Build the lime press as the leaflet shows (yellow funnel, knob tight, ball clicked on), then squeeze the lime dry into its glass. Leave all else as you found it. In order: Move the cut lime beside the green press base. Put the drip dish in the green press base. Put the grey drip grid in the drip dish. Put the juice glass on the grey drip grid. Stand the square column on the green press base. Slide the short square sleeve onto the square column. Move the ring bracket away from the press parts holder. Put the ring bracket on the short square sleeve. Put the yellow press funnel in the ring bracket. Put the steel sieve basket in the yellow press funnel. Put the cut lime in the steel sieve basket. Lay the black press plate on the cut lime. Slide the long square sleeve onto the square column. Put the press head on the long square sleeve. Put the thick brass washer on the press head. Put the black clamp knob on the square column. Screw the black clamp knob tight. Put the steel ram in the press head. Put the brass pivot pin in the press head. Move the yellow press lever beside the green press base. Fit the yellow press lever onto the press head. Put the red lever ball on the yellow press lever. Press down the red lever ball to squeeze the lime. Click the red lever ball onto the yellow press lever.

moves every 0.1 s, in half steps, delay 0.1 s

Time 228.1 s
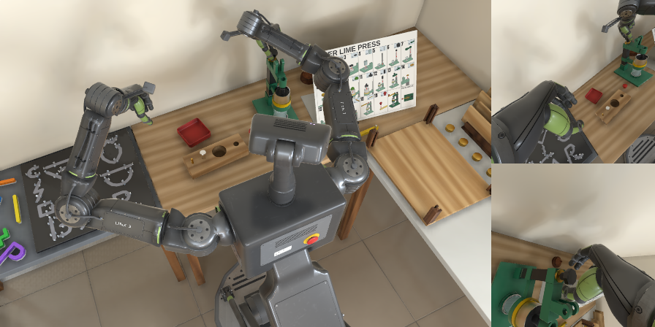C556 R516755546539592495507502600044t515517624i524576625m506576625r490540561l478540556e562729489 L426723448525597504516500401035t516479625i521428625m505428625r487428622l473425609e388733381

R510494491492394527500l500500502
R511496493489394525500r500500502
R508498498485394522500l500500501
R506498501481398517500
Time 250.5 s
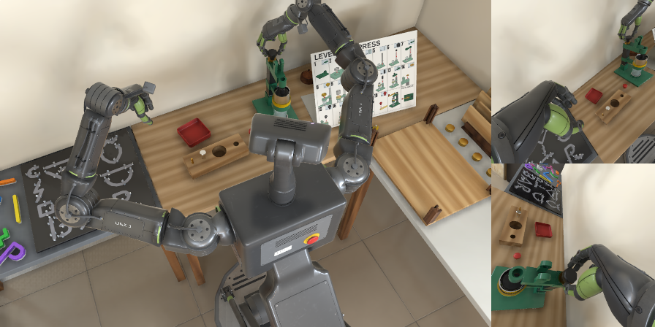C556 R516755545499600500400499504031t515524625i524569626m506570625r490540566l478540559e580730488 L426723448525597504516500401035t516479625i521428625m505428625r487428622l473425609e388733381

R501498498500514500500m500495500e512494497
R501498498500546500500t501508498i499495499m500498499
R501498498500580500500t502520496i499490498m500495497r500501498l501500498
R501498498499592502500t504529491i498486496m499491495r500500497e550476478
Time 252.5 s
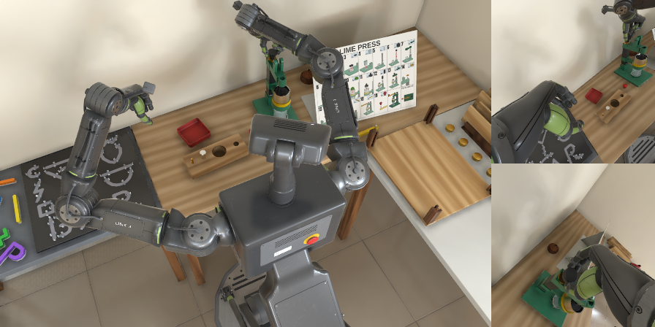C556 R516756545500600501587500549026t513526624i523567625m506567625r490542556l478541551e554715484 L426723448525597504516500401035t516479625i521428625m505428625r487428622l473425609e388733382

R500498498498498500500t501506499i500497499m500498499
R501498498498496500500t500499500i500501500m500501500
R501498498498494500500t500497500i500503500m500503500
R501498498500486502500t500494500i500505500m500505500r500500501e516490498
R501496498500452502500t502492500i500508500m500510500r500500502l500499501
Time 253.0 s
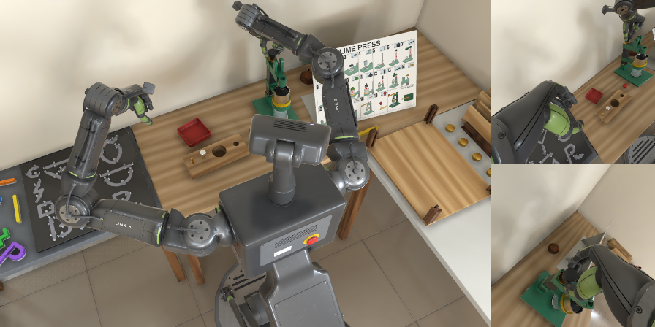C556 R516755545500600500586500551030t513524624i524569626m506569625r490542556l478542551e554715484 L426723448525597504516500401035t516479625i521428625m505428625r487428622l473425609e388733382

R503494497500420500500i500505500m501509500r500498506l501498505
R505492497500406500500t502497500m501505500r500499504e596494496
R503494497500404500500t501500500m500499501l500499503e595504492
R501494498502404500500r500500502l501499503
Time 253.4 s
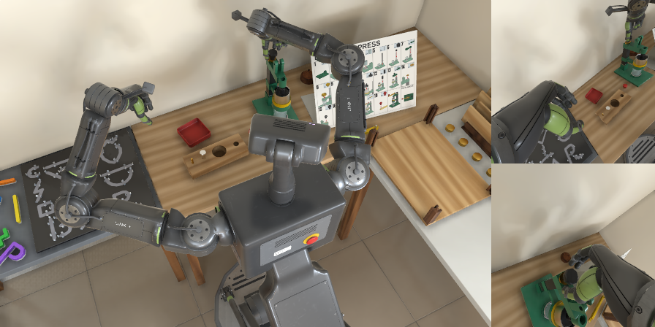C556 R516755545499600500549500587046t515516624i524576626m506579625r490541561l479540555e571712483 L426723448525597504516500401035t516479625i521428625m505428625r487428622l473425609e388733382

R502496500502404500500t500501500m500498500
R502498500500404500500r500500502
R504500499500404502500r500500502l500500502e553534498
R503500497502406501500r500500502
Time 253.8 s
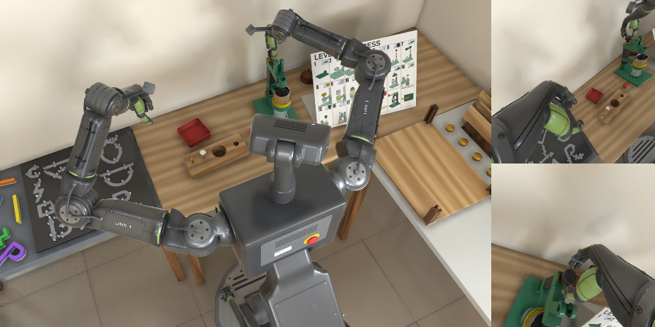C556 R516754545500600500478500598044t515517624i524576626m506576625r490541563l479538557e588718482 L426723448525597504516500401035t516479625i521428625m505428625r487428622l473425609e388733382

R503500497502408500500r500500502
R502502500500408500500l500501501
R500502500500408500500r500499501
R500502498502406500500
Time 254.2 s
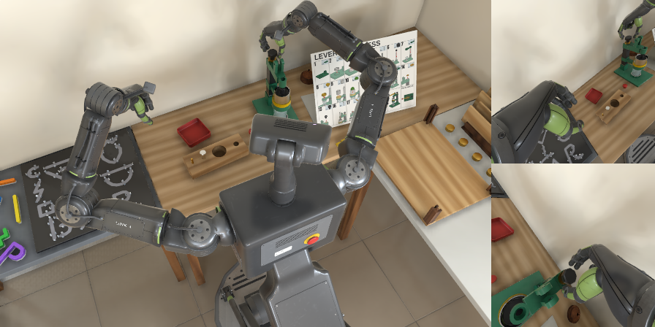C556 R516755545499600500420500560044t515517624i524576626m506576625r490541565l479539559e592725483 L426723448525597504516500401035t516479625i521428625m505428625r487428622l473425609e388733382

R501502498502408500500
R501502496502438500500
hold
hold
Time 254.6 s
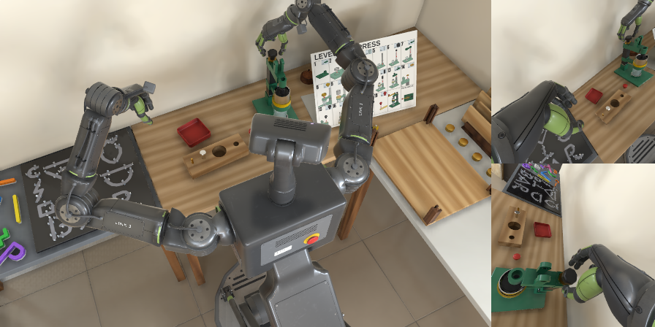C556 R516756545499600500400499503044t515517624i524576626m506576625r490540566l478539560e580730488 L426723448525597504516500401035t516479625i521428625m505428625r487428622l473425609e388733382

R503498497500500500500
hold
hold
R500498500500502500500t500505500i500495500m500496500
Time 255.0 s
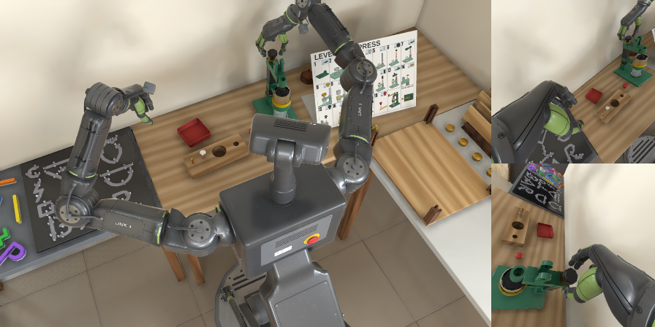C556 R516755545499600500400499501044t515517624i524576626m506576625r490540566l478539560e579730488 L426723448525597504516500401035t516479625i521428625m505428625r487428622l473425609e388733382

R502498500500504500500i500494500m500495500e503492497
R501498498502504500500t500505500i500494500
R501496498502504500500t500504500i500494500m500495500
Rt500504500i500494500m500495500
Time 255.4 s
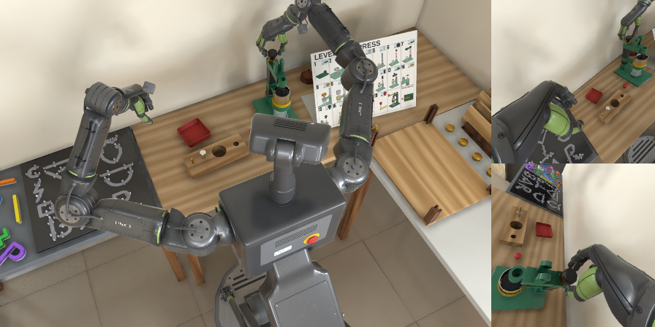C556 R516756545499600500400499503034t515522624i524570626m506572625r490540566l478539560e580728488 L426723448525597504516500401035t516479625i521428625m505428625r487428622l473425609e388733381

R501498498500502500500t500499500i500494500m500495500
R501498498500506500500i500499500m500495500
R501498498500514500500t501507499i499496499m500498500
R504498499500546500500t502520495i499492497m500495497r500501498l500500498
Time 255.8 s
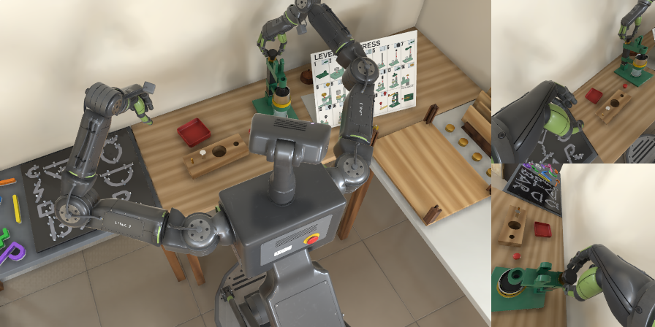C556 R516755545499600500400499506031t515521625i524566626m506567625r490540566l478539560e581728487 L426723448525597504516500401035t516479625i521428625m505428625r487428622l473425609e388733381

R502498500498580500500t503528492i498488496m499492496r500500497l501500497
R501498498499592502500t503522494i499490497m500493497r500500497
R500496498500594502500t504522494i498488497m500492497r500500497l501501497e530466479
R498496499499594502500t505525492i498486496m500490496r500500497
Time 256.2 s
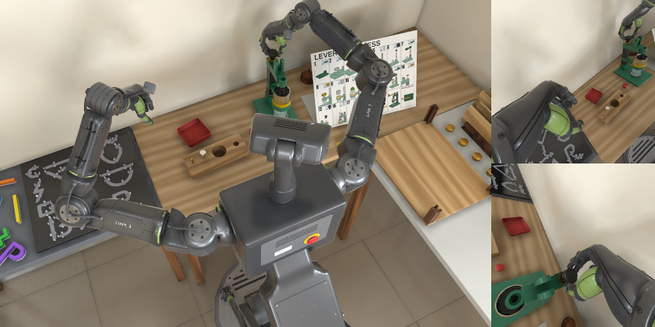C556 R517756545500600500415500553026t513525624i524566625m506566625r490540563l479539557e591727484 L426723448525597504516500401035t516479625i521428625m505428625r487428622l473425609e388733381

R498496499499596502500t505527492i498485496m499489496r500500497l500500498
R498498499498598500500t505529490i497484495r500500497l500500498
R498498499498604500500m499489496l500500498e439456502
R498498499498612500500t506529490i497485495r500501497l500501498
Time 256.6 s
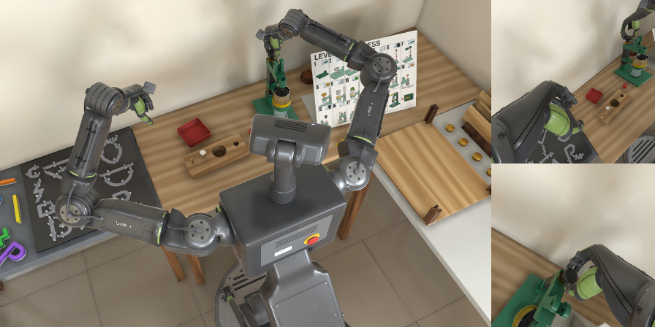C556 R516756545499600500471500596026t513525624i524566626m506566624r490540560l479540554e590718482 L426723448525597504516500401035t516479625i521428625m505428625r487428622l473425609e388733382

R498498500498614500500l500501498
R498498500498612500500e386482506
R500498498496610501500
R500498498496604501500t507529490r500501499l500501499
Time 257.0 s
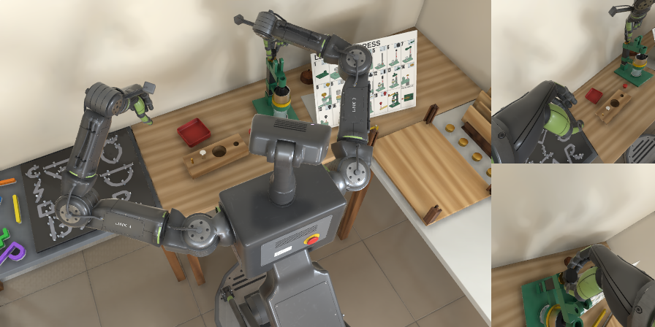C556 R516756546499600501552500585026t513525624i523566626m505566625r490541557l478541552e570712483 L426723448525597504516500401035t516479625i521428625m505428625r487428622l473425609e388733382

R499498496498566500500
R499498496498526500500
Ri498484495r499502499
hold
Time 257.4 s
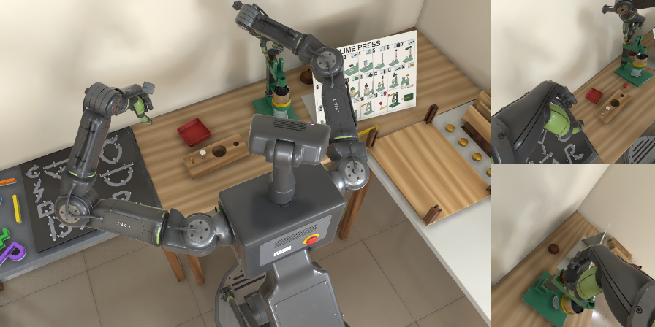C556 R516756546499600501587500549026t513525624i523566626m505566625r490542556l478542551e554714483 L426723448525597504516500401035t516479625i521428625m505428625r487428622l473425609e388733382

Rt505523493i498487496m500491497r500501500
R500498498498498500500t502509498i499495499m500497499r500499500
R500498498498496500500t500499500i500501500m500501500
R500498498498496500500t500497500i500503500m500503500r500499500
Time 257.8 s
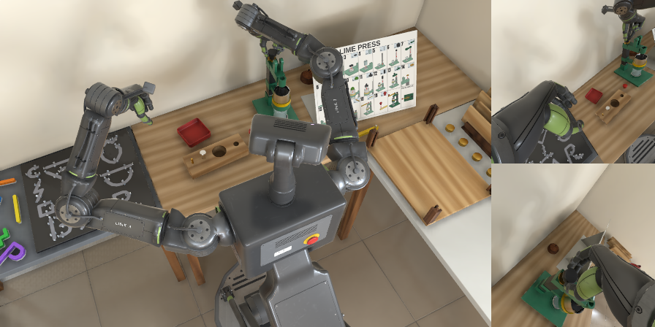C556 R516756546500600501587500549027t514525624i523567626m505566625r490543556l478542551e554714483 L426723448525597504516500401035t516479625i521428625m505428625r487428622l473425609e388733382

R500498498499490502500t500496500i500505500m500505500
R501496498500460502500t501492500i500509500m500510500r500500503l500499501e545486500
R503496497500424500500t501494500i500507500m501510500r500499504l501497503
R505494495500408500500t501497500m501505500r500499508l501498506
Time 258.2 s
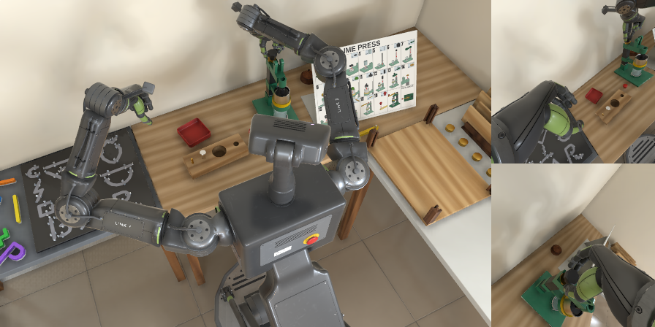C556 R516755546499600501579500562038t514520624i524572626m505572625r490542557l478542551e558713483 L426723448525597504516500401035t516479625i521428625m505428625r487428622l473425609e388733382

R503494495500404500500t501501500i500500499m501500500r500499506l501499504e597502493
R503494497500404500500l500500502
R501496498500404500500m500498500r500500502l500500502
R501498498502404501500r500500502e571532496
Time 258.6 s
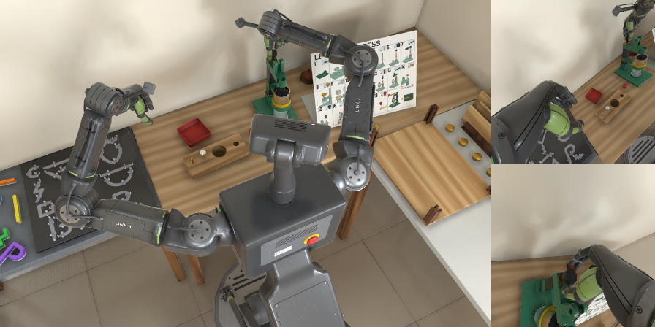C556 R516754545500600500518500598044t515517624i524576625m506577625r490540564l479540556e579713482 L426723448525597504516500401035t516479625i521428625m505428625r487428622l473425609e388733382

R502498500502404501500
R504498499500404500500l500500502
R504500499500408500500
R501502498502408500500
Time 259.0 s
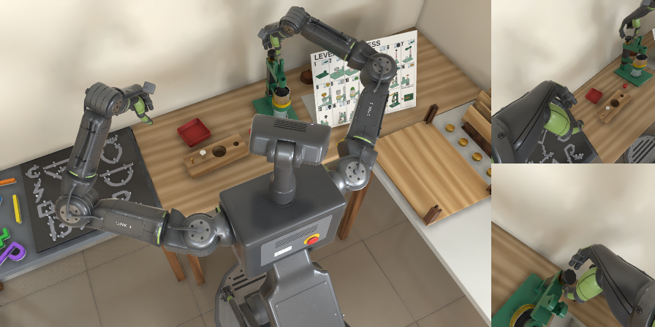C556 R516754545500600500448500585043t515518624i524575625m506576625r490540566l478540558e592721482 L426723448525597504516500401035t516479625i521428625m505428625r487428622l473425609e388733382

R501502498502408500500e479528517
R501502498502406500500
R501502498502404500500
R501504496502432500500
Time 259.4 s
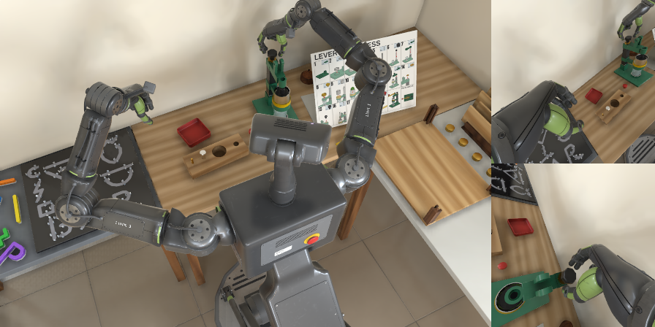C556 R516755545499600500405500531043t515518624i524575625m506576625r490540566l478540559e587727485 L426723448525597504516500401035t516479625i521428625m505428625r487428622l473425609e388733382

R499500496502472501500
R501498498500494500500
R503498497
hold
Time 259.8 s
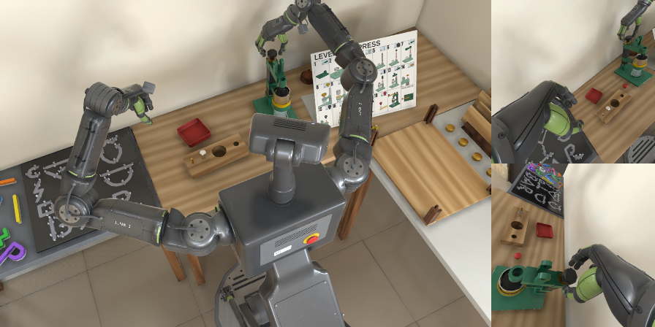C556 R516756545499600500400499501043t515518624i524575625m506576625r490540566l478540559e580729488 L426723448525597504516500401035t516479625i521428625m505428625r487428622l473425609e388733381

Rt500502500i500499500m500498500
R502498500502502500500t500505500i500496500m500495500
R501498498502504500500
R501496498500504500500t500504500i500496500m500495500
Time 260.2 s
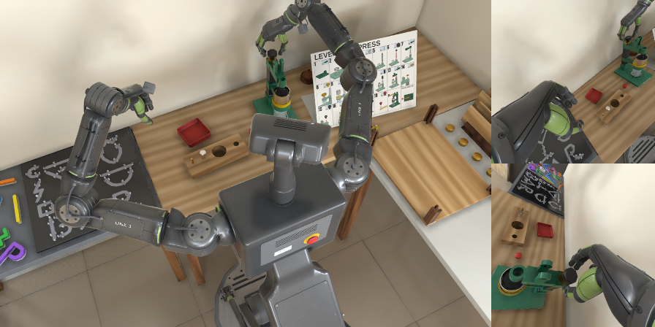C556 R516756545499600500400499501039t515520624i524574625m506574625r490540566l478540559e580729488 L426723448525597504516500401035t516479625i521428625m505428625r487428622l473425609e388733381

Rt500504500i500496500m500496500
R501498498500502500500t500504500m500496500
R501498498500504500500t500504500i500496500m500501500
R501498498500506500500t500502499i500501500m500499499
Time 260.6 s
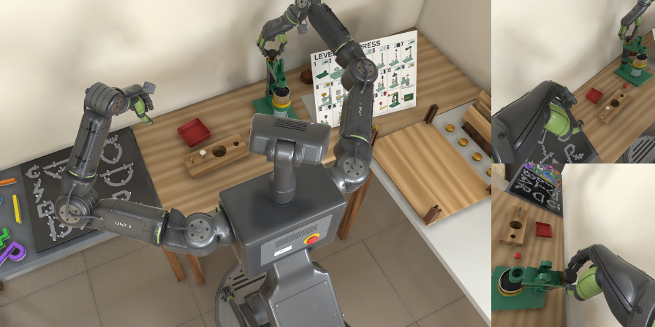C556 R516756545499600500400499504031t515524625i524570625m506569625r490540566l478540559e580729488 L426723448525597504516500401035t516479625i521428625m505428625r487428622l473425609e388733381

R501498498500508500500t501513497i499495499m500494498r500500498l501500499
R502498500500534500500t503523493i499490497m500488496r500500497l501500497e531492491
R502498500500572500500t503527491i499487497m499486495
R501498498500592502500r500500497
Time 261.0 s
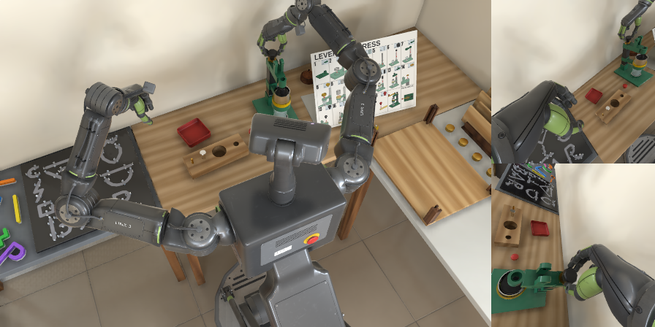C556 R516756545500600500401500517027t514526624i524569625m506567625r490540564l479540558e584728487 L426723448525597504516500401035t516479625i521428625m505428625r487428622l473425609e388733381

R500498498499594502500t504527491i498487497r500500497l501500498e536468477
R498498499499594502500m500488496l501501498
R496498499499594502500r500500497l500501498
R496498501499596502500
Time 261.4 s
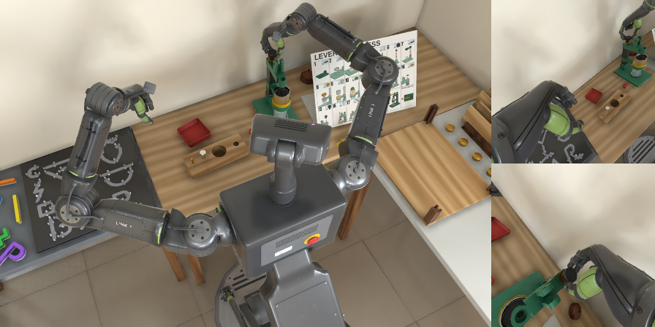C556 R517756545500600500435500576026t514527624i524568625m505566624r490540561l479540555e593722482 L426723448525597504516500401035t516479625i521428625m505428625r487428622l473425609e388733382

R498498500498602500500i498487496m500489496r500501497l500500498
R498498500498610500500e423456504
R498498500498612500500t506527491r500501498l500501498
R498498500498614500500
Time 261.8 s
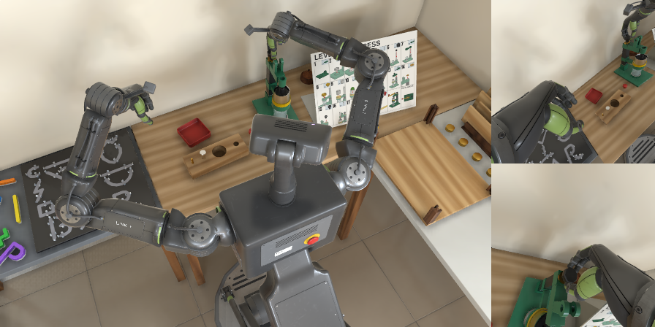C556 R516756545499600500506500600026t513526624i524567625m506566625r490541558l479540553e583714482 L426723448525597504516500401035t516479625i521428625m505428625r487428622l473425609e388733382

R500500500496612501500e380494506
R500500500496610501500r499501499l500501499
R500498498498580500500
R499498496498536500500
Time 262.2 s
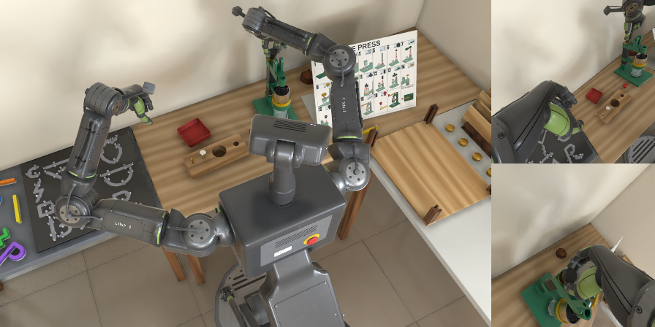C556 R516756546499600501578500562026t513526624i524567625m505566625r490542557l478542552e559712483 L426723448525597504516500401035t516479625i521428625m505428625r487428622l473425609e388733382

R501500498498508500500
R501500498
hold
Rt505520494i498491497m500492497
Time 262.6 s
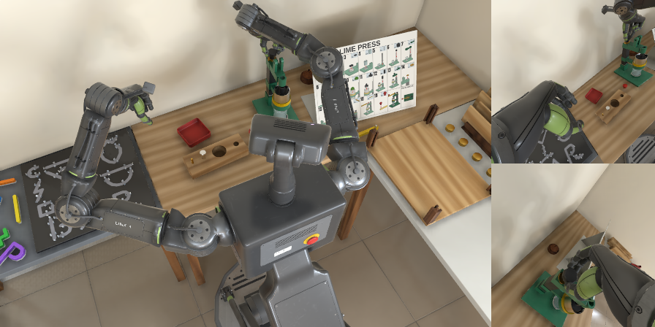C556 R516756546500600501587500549026t513526624i524568625m505566625r490542556l478542551e554713483 L426723448525597504516500401035t516479625i521428625m505428625r487428622l473425609e388733382

R500498498498498500500t501506499i499497499m500498499
R500498498498496500500t500499500i500501500m500501500
R500498498499496502500t500497500i500503500m500503500
R500498498499486502500t500494500i500505500m500505500
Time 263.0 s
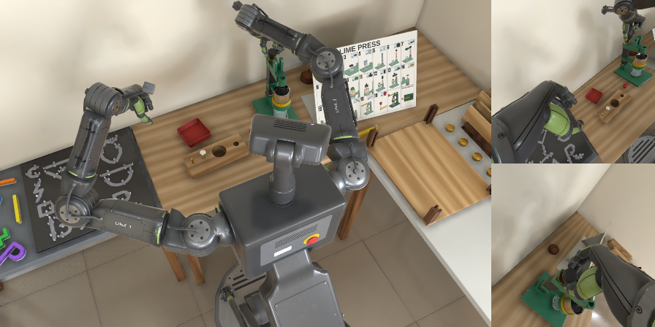C556 R516756546500600501586499551029t513524624i524569625m505567625r490542556l478542551e554713483 L426723448525597504516500401035t516479625i521428625m505428625r487428622l473425609e388733382

R501498498498452500500t501492500i500508500m501509500r500498503l500499501
R503496495498420500500t502493500i500505500m501508500r500498506l501497504e588484498
R505494495500406500500t502497500m501504500r500499505l501498506
R505494495500404500500t501500500r500500503l500499504
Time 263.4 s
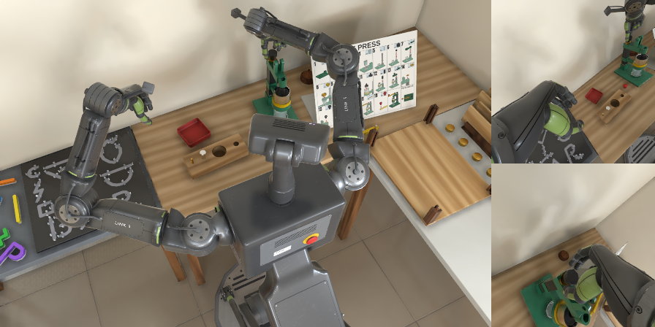C556 R516755546500600500557500582045t514516624i524576625m506577625r490540560l478540554e565711483 L426723448525597504516500401035t516479625i521428625m505428625r487428622l473425609e388733382

R501494498500402500500r500500502l500500503e589516493
R501496498502402501500t500501500r500500502
R501496498502404501500r500500502
R503500497500406500500r500500502l501500501
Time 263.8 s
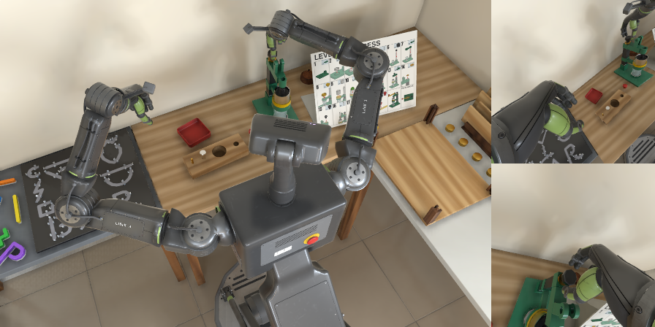C556 R516755545500600500487500599044t515517624i524576625m506576625r490540563l478540558e585714481 L426723448525597504516500401035t516479625i521428625m505428625r487428622l473425609e388733382

R501500498500406500500r500500502l501500501e531536503
R501500498500406500500r500500502
R501500498502408500500l500499501
R501502498502408500500
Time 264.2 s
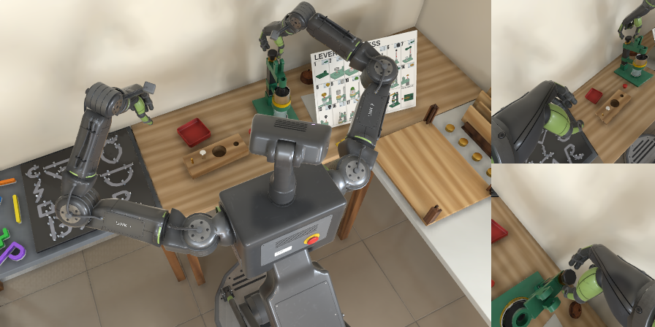C556 R516755545500600500425500566044t515517624i524576625m506576625r490540566l479540559e592722482 L426723448525597504516500401035t516479625i521428625m505428625r487428622l473425609e388733382

R501504498502406500500
R501504498502408500500
R499502496502438500500e444502513
hold
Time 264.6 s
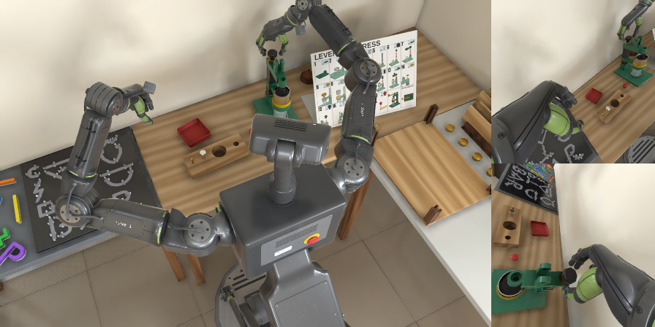C556 R516756545499600500400499506044t515517624i524576625m506576625r490540566l478539559e582729487 L426723448525597504516500401035t516479625i521428625m505428625r487428622l473425609e388733382

R503496497500496500500
hold
hold
R502500500502502500500t500505500i500496500m500496500
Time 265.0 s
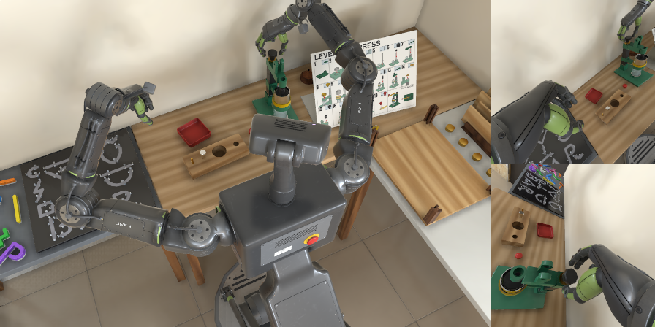C556 R516756545499600500400499501044t515517624i524576625m506576625r490540566l478539559e580728488 L426723448525597504516500401035t516479625i521428625m505428625r487428622l473425609e388733382

R502498500502504500500
R501498498500504500500i500496500m500496500
R501498498500504500500t500504500i500496500m500496500
R501498498m500496500
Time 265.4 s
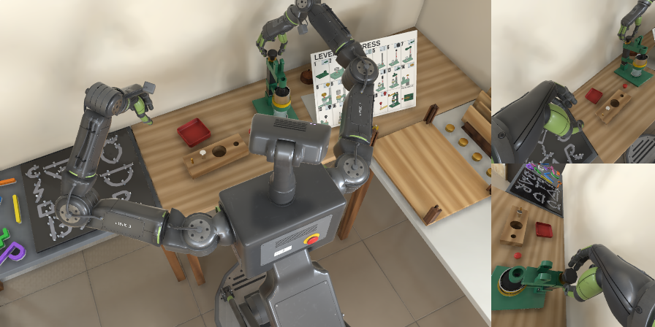C556 R516756545499600500400499503035t515522624i524572625m506572625r490540566l478539559e580728487 L426723448525597504516500401035t516479625i521428625m505428625r487428622l473425609e388733382

R501496498500504500500t500504500i500496500m500496500
R501498498500506500500t500499500i500496500m500496500
R501498498500514500500t501500500i500501500m500501500
R502498500500546500500t501511498i499497500m500496499r500500499l501501499
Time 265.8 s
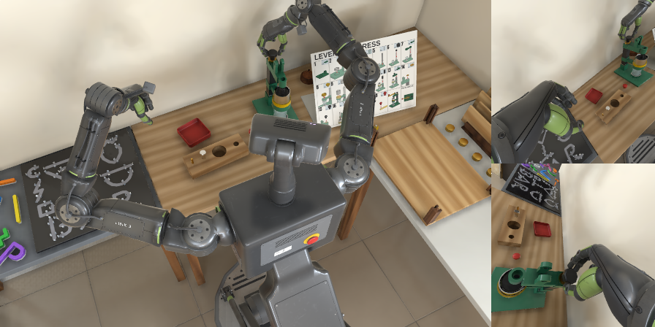C556 R516756545499600500400499507031t515522625i524568625m506568625r490540566l478539559e582728487 L426723448525597504516500401035t516479625i521428625m505428625r487428622l473425609e388733382

R502498500500580500500t502523494i499493498m500492497r500500497l501500497
R500496498499592502500t503526492i499489497m499489496e548472476
R498496499499594502500t504525492i498487496m499489496r500500497l501500497
R498496499499594502500i498487496r500500497l501500497
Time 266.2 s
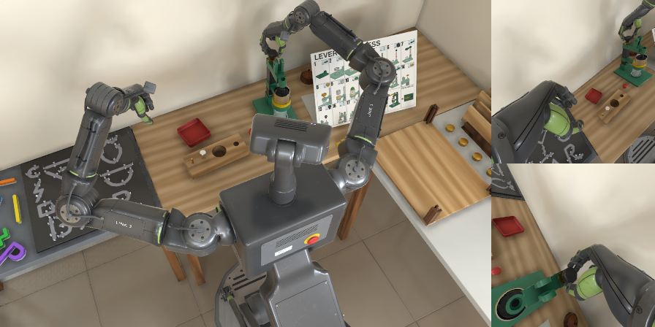C556 R517756545500600500421500561026t514527624i524568625m506567624r490540563l479539557e592725483 L426723448525597504516500401035t516479625i521428625m505428625r487428622l473425609e388733382

R496496499499596502500
R496496501498598500500t505525491r500500497l500500498
R498496500498604500500r500501497l500500498e438454500
R498496500498610500500
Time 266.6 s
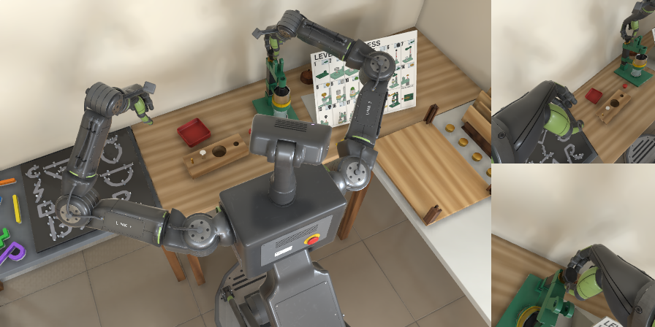C556 R517756545499600499482500598025t513527624i524568625m506566624r490540560l479539554e589717481 L426723448525597504516500401035t516479625i521428625m505428625r487428622l473425609e388733382

R498496500498612500500r500501498l500501498
R498496500498612500500e386482506
R500496500498610499500
R500496500498604499500r500501499l500501499
